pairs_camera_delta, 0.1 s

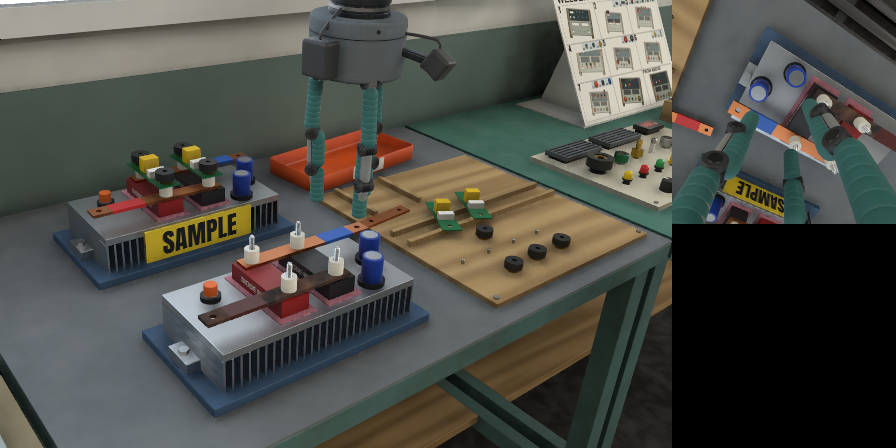R 13 -36 814, -5 89 45, 38 43 -82, 53. Camera 494, 6 -89 -45

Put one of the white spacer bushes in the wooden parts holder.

position x=-27 y=+17 z=-41 rotation rx=+0.5 ry=-7.1 rz=-3.6
